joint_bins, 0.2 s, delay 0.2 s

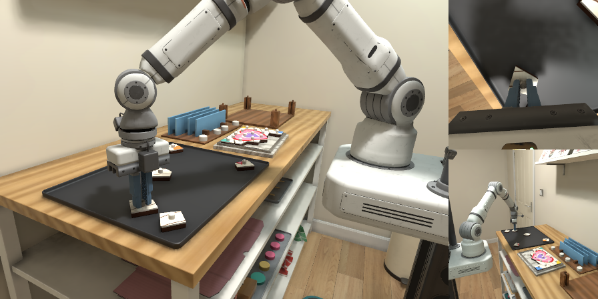R joints -46 47 85 0 48 64, 490 443 910, 0 0 -100, -31 -95 0, 11. Torso joints 538. Base. Camera 107 847 1200, 42 -85 -31, -89 -45 4

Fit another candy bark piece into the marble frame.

128 124 128 128 131 128 0 128 128 128 128
